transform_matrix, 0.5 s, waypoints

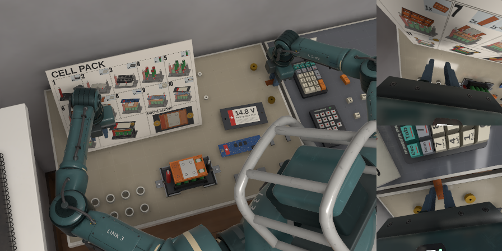R 547 -342 812, 0 0 -100, -99 17 0, 19. L 568 274 918, 0 0 -100, -21 -98 0, 26. Base. Camera -48 318 2144, 39 -21 -90, -46 -89 2
right matrix: -0.167 -0.986 -0.001 0.547 -0.986 0.167 0.002 -0.342 -0.001 0.001 -1.000 0.812; gripper: 0.019
left matrix: 0.979 -0.205 -0.004 0.568 -0.205 -0.979 0.002 0.274 -0.004 -0.001 -1.000 0.918; gripper: 0.026
base: 0.000 0.000 0.000

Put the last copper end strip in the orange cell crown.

right matrix: -0.198 -0.980 -0.008 0.542 -0.980 0.198 0.001 -0.358 0.001 0.008 -1.000 0.819; gripper: 0.033
left matrix: 0.979 -0.205 -0.005 0.568 -0.205 -0.979 0.003 0.273 -0.006 -0.002 -1.000 0.917
